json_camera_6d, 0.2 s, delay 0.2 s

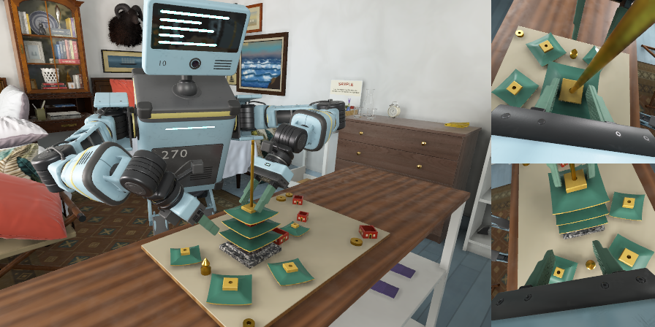R -99 143 734, 47 59 65, 68 22 -70, 65. L 15 103 794, -52 83 -21, -67 -23 71, 47. Base. Camera 477, 2 -96 -29
{"right": {"position": [-0.099, 0.143, 0.734], "rotation": [0.562, -0.773, 0.296, 0.678, 0.225, -0.700], "gripper": 0.065}, "left": {"position": [0.015, 0.103, 0.794], "rotation": [-0.538, -0.509, -0.672, -0.666, -0.232, 0.709], "gripper": 0.047}, "base": [0.000, 0.000, 0.000]}

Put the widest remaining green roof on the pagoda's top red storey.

{"right": {"position": [-0.099, 0.143, 0.734], "rotation": [0.562, -0.773, 0.295, 0.678, 0.225, -0.700], "gripper": 0.065}, "left": {"position": [0.035, 0.082, 0.804], "rotation": [-0.538, -0.504, -0.676, -0.669, -0.232, 0.706], "gripper": 0.047}, "base": [0.000, 0.000, 0.000]}
